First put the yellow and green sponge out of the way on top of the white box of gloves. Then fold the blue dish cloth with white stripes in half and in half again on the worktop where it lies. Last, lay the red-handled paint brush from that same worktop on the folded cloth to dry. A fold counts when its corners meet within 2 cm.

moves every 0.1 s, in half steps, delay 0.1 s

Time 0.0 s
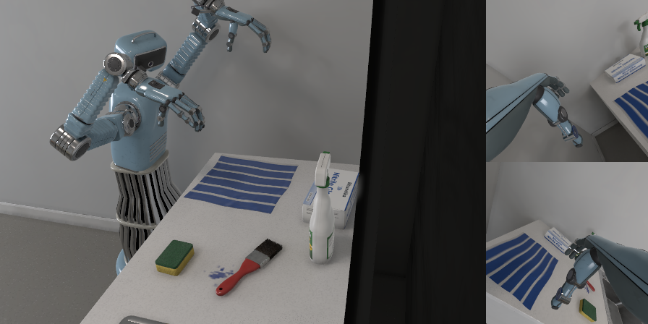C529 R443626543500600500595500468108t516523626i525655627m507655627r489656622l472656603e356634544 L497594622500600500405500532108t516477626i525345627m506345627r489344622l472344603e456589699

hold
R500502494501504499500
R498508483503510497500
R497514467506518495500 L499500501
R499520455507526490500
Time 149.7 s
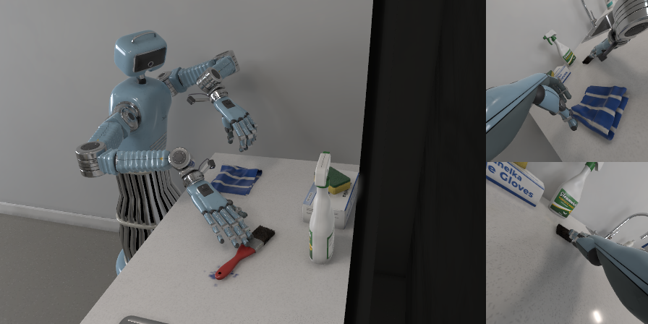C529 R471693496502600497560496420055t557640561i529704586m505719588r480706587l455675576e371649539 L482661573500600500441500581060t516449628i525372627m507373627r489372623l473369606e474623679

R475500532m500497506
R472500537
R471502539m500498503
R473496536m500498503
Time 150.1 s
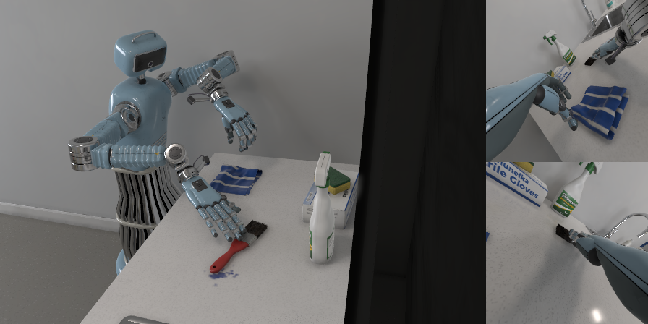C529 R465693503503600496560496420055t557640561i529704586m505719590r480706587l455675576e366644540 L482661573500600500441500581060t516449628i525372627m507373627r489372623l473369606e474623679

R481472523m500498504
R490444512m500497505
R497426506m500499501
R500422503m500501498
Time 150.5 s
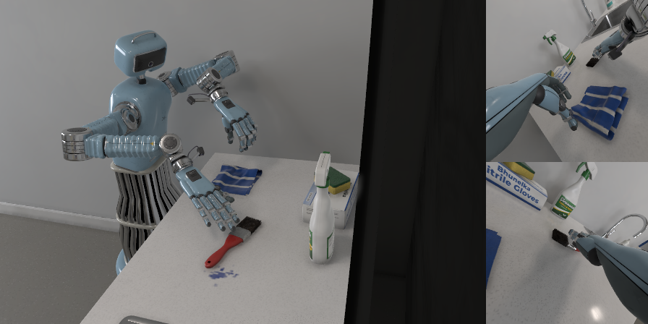C529 R462685507502600497560497420053t557640561i529704586m505716595r480706587l455675576e362636542 L482661573500600500441500581060t516449628i525372627m507373627r489372623l473369606e474623679

R500438500
R500456500
R500478500
hold
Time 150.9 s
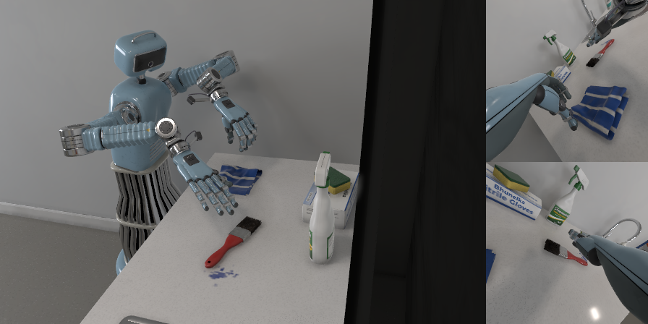C529 R462674507502600498560497420054t557640561i529704586m505718592r480706587l455675576e362633543 L482661573500600500441500581060t516449628i525372627m507373627r489372623l473369606e474623679

hold
Rt501500500i500500501
Rt512493505i499495509m500497504r500500501
Rt525469526i498482522m501485517r502494510l501499502
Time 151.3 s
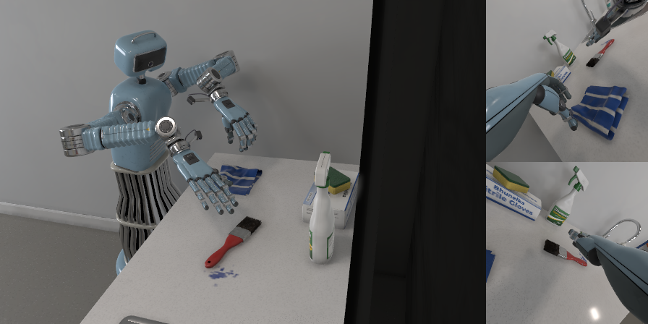C529 R462673507502600498560497420054t558640561i529704587m505718592r480706587l455675576e362633543 L482661573500600500441500581060t516449628i525372627m507373627r489372623l473369606e474623679

Rt516439551i497467532m502461531r505479523l504497506
Rt480414561i497465527m502451528r507465529l510491516
Rt441414544i498471518m501455517r506464522l514484522
Rt446441519i499482509r504475512l512484520
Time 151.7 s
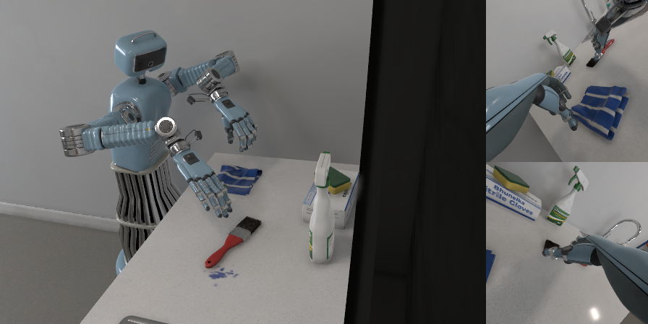C529 R462673507502600498560497420084t567570619i526669621m507673624r486679614l462670587e362633543 L482661573500600500441500581060t516449628i525372627m507373627r489372623l473369606e474623679

Rt469468501m500489502l507490511
Rt488484497r501491502l503495505
Rt492492498r500494501
hold
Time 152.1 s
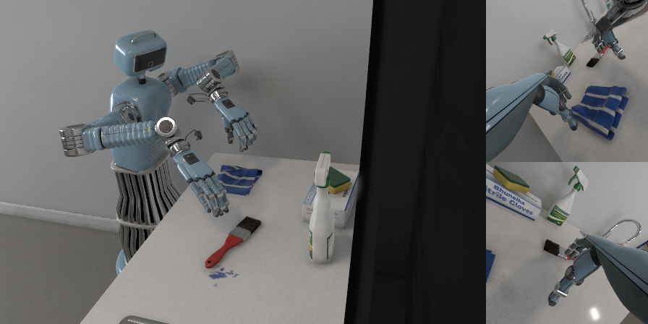C529 R462674507502600498560497420108t521524627i525656627m506656627r489658622l471656603e362633543 L482661573500600500441500581060t516449628i525372627m507373627r489372623l473369606e474623679

Rl501500500
Rt499501500
R500494497t499512502i500487501m500488500r500488500l501494503 L500488503500498500500
R503486489500496500500t499522501i500487500l500491503 L501468507500496500500
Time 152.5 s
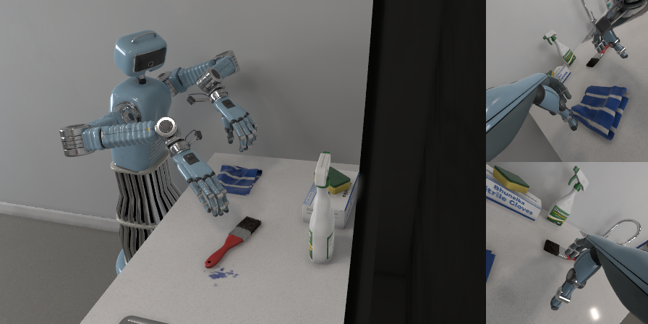C529 R462673507502600498560497420108t517522627i525655627m506656628r489656622l472656603e362633543 L482661573500600500441500581060t516449628i525372627m507373627r489372623l473369606e474623679

R506474478500492500500t500510500i500488500m500489500r500488500l500489502 L501442513500494500500
R509464466501490499500t500510500i500489500m500488500r500488500l500489500 L501418518500492500500
R513462455501488499500t500504500i500488500m500488500r500487500l500489499 L501402521500490500500
R514464442501486499500t500506499i500488500m500488500r500488500l500489499e524516494 L502396523500488500500e473444503
